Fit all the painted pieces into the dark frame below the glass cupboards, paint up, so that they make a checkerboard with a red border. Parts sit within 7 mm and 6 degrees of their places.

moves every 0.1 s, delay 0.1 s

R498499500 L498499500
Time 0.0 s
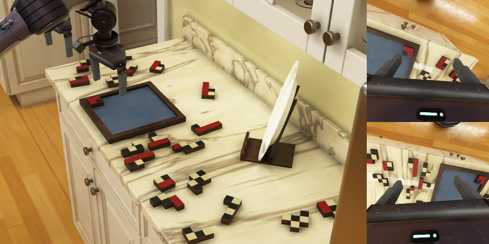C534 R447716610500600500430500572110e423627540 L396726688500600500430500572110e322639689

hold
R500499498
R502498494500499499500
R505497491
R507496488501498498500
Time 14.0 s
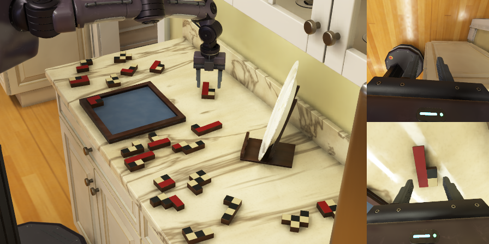C534 R523772704500600500600500492063e472674655 L352763796500600500591500542038e291661768

R498514499501500500473
R498508498
L499499499
hold
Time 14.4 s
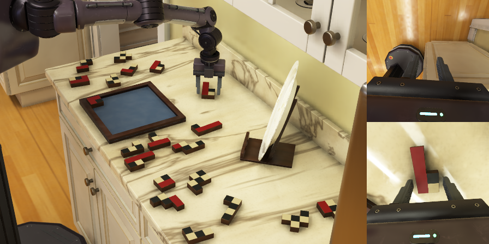C534 R523777703500600500600500492048e472676655 L352763796500600500591500542038e291661768

hold
hold
R498496499
R498486499
R497474499
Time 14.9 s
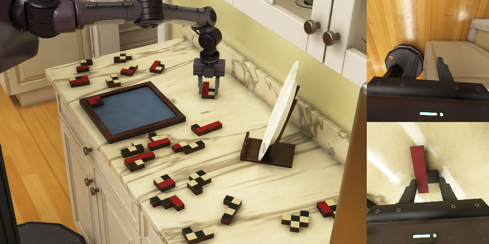C534 R523776704500600500600500492046e473675654 L353763796500600500591500542038e291661768

R489467498500503500500
R478469497499508500500
R462481497499515500500
R447493497500521500500
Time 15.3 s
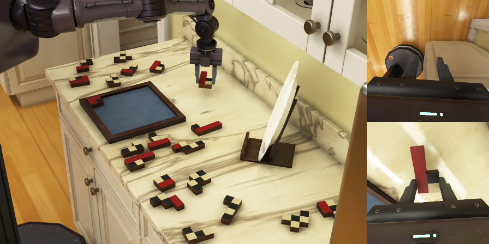C534 R516763703500600500598500483046e475668644 L353763796500600500591500542038e291661768

R441498497500524500500
R440499497500525501500
R440500498500524501500e500503490
R440500498500524501500e500500495
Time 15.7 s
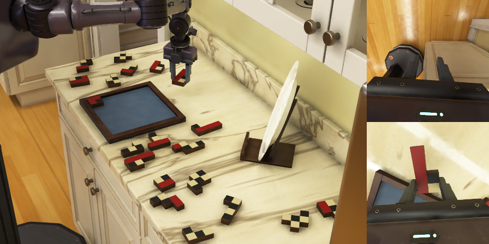C534 R491762702501600500586500449046e476669633 L352763796500600500591500542038e291661768

R440499497500524501500
R441499497500524500500
R446501497500522500500 L499500499
R454504497500519501500
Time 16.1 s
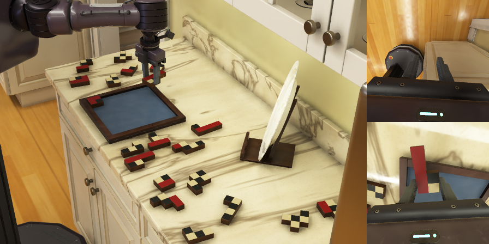C534 R465762701501600500562500422046e476670633 L352763796500600500591500542038e291661768

R470509498500513501500
R484513499500507500500
R494509499500503500500
hold
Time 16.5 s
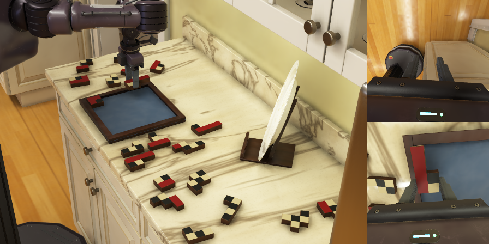C534 R453767700500600500548499412046e476672635 L352763796500600500591500542038e291661768

hold
hold
hold
hold
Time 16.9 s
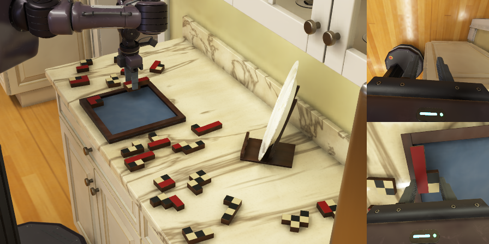C534 R453767701500600500548500412046e476672635 L352763796500600500591500542038e291661768

hold
R501500499
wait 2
R499499499
hold
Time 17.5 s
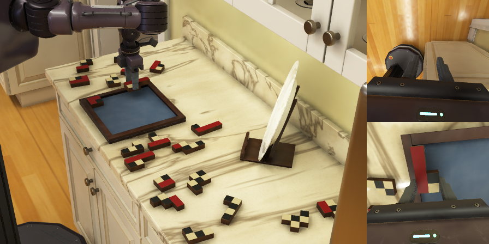C534 R454767701500600500548500412046e476673635 L352763796500600500591500542038e291661768

R498500498
R497501497
R497503497
R498504498
R499505499
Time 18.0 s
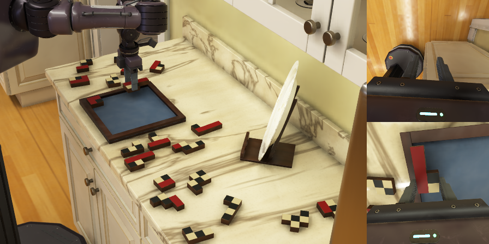C534 R453768700500600500548500412046e476673635 L352763796500600500591500542038e291661768

R499505499
R499504499
R499504499
R500505499
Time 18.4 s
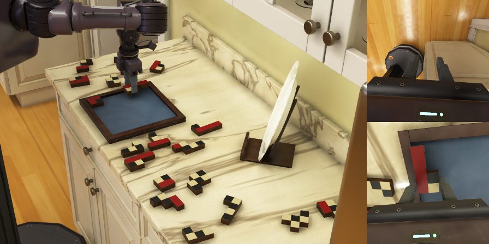C534 R453771700500600500548500412046e476674636 L352763796500600500591500542038e291661768

R500505499
R499504500
R499504500
R500503500
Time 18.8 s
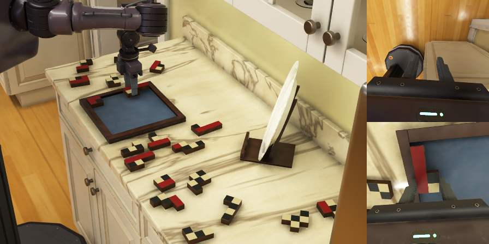C534 R453773700500600500548500412046e476675636 L352763796500600500591500542038e291661768

hold
hold
hold
R499499499500501500510
R499499499500501500506
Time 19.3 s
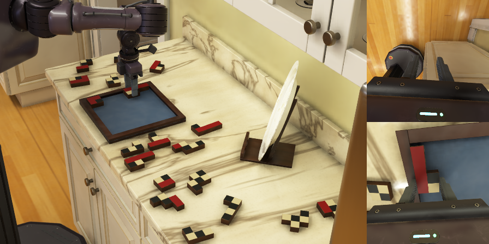C534 R453774700500600500548500412046e476675636 L352763796500600500591500542038e291661768

hold
hold
hold
R500500499
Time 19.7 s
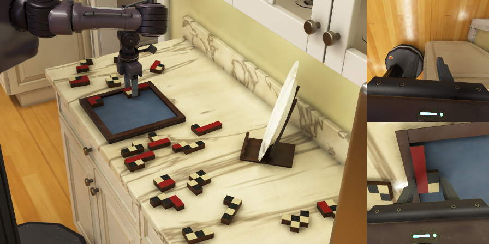C534 R453774700500600500547500412052e476675637 L352763796500600500591500542038e291661768

R500493499
R500481499
R508474495500503500500
R521475488500509500500e501488480
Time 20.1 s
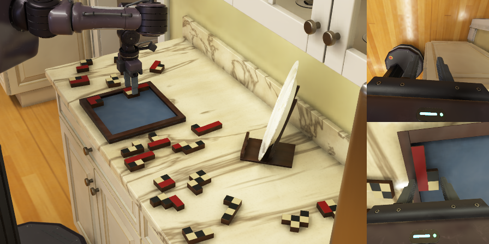C534 R453770700500600500547500412052e476674636 L352763796500600500591500542038e291661768

R535482482500515500503e500491474
R546492477500519500500e498497472
R551499474500521500505e497500473
R552500474500522500500
